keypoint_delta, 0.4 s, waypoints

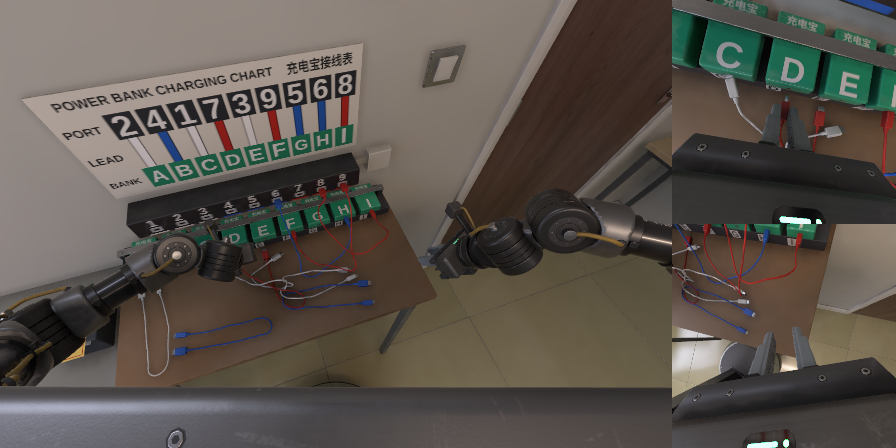R 211 608 322, -34 86 37, 73 0 68, 25. L -263 718 379, -16 85 50, 95 0 31, 11. Base. Head 0 56. Camera 771, 0 83 56, 100 0 0

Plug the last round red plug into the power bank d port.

R501500499 L498500509490500495510500501 B500500500
